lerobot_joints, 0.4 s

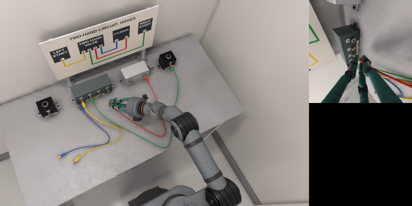R joints 93 -95 72 77 -50 -39 -70, 677 18 80, 64 52 -56, -17 -63 -76, 17. Torso joints 817. Camera 175 185 1326, 30 -27 -91, -46 -88 11
{"j1.pos": 92.6, "j2.pos": -95.5, "j3.pos": 72.3, "j4.pos": 76.6, "j5.pos": -49.8, "j6.pos": -39.5, "j7.pos": -69.5, "grip.pos": 13, "t1.pos": 817.1}

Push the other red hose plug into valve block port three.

{"j1.pos": 93.1, "j2.pos": -103.6, "j3.pos": 79.4, "j4.pos": 65.5, "j5.pos": -29.2, "j6.pos": -29.8, "j7.pos": -75.0, "grip.pos": 0, "t1.pos": 817.1}
